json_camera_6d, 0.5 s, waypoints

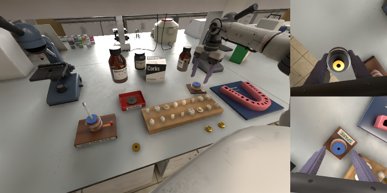R 314 -109 653, 0 73 68, 59 55 -59, 72. L -445 77 283, 0 73 68, 27 -65 71, 56. Base. Head -32 43. Camera 451, 0 -73 -68
{"right": {"position": [0.314, -0.109, 0.653], "rotation": [0.807, -0.401, 0.433, 0.590, 0.550, -0.591], "gripper": 0.072}, "left": {"position": [-0.445, 0.077, 0.283], "rotation": [-0.962, -0.187, 0.201, 0.274, -0.654, 0.705], "gripper": 0.056}, "base": [0.000, 0.000, 0.000], "head": [-0.560, 0.749]}

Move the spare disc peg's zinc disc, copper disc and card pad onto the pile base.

{"right": {"position": [0.313, -0.066, 0.692], "rotation": [0.807, -0.402, 0.433, 0.591, 0.550, -0.590], "gripper": 0.072}, "left": {"position": [-0.445, 0.076, 0.281], "rotation": [-0.962, -0.188, 0.200, 0.274, -0.656, 0.703], "gripper": 0.046}, "base": [0.000, 0.000, 0.000], "head": [-0.560, 0.748]}
